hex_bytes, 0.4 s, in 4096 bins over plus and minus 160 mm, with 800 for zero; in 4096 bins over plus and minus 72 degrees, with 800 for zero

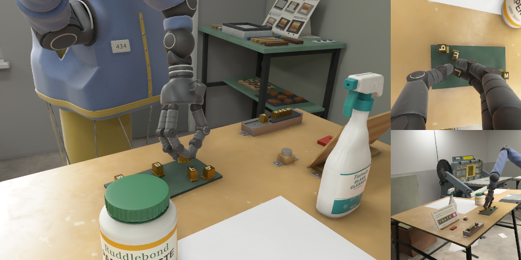R -14 393 748, 8 91 -41, -84 -16 -53, 9, tips 0 -17 175, 15 9 175, -15 21 178. Base. Camera 456, 1 41 91, 100 -2 0

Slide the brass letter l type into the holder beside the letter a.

72C3BC5D286D788A38F038007B581C80083A811800836811801801801
